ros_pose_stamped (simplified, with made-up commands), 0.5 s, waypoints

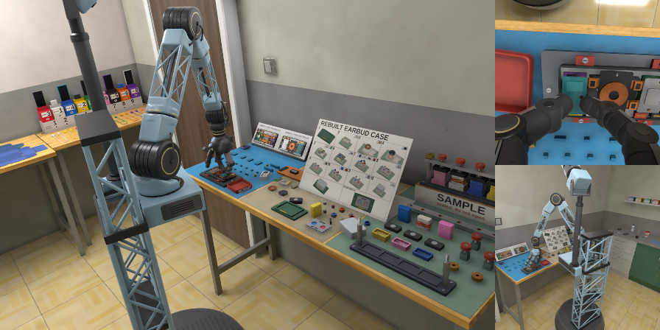R 426 356 61, 1 0 -100, -23 97 0, 7, tips 0 -17 176, 30 111 168, 0 13 178, -30 116 164. Camera -138 -1312 851, 34 85 -41, 90 -42 -12
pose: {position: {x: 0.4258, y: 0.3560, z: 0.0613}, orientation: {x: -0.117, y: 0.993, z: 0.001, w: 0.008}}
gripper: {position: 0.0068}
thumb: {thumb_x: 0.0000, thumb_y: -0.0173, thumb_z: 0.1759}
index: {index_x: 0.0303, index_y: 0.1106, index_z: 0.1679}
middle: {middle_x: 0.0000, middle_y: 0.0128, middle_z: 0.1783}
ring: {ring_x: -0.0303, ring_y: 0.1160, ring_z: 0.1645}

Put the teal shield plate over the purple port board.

pose: {position: {x: 0.4271, y: 0.3562, z: 0.0528}, orientation: {x: -0.117, y: 0.993, z: 0.001, w: 0.007}}
gripper: {position: 0.0000}
thumb: {thumb_x: 0.0000, thumb_y: -0.0147, thumb_z: 0.1749}
index: {index_x: 0.0303, index_y: 0.1105, index_z: 0.1680}
middle: {middle_x: 0.0000, middle_y: 0.0084, middle_z: 0.1765}
ring: {ring_x: -0.0303, ring_y: 0.1171, ring_z: 0.1631}
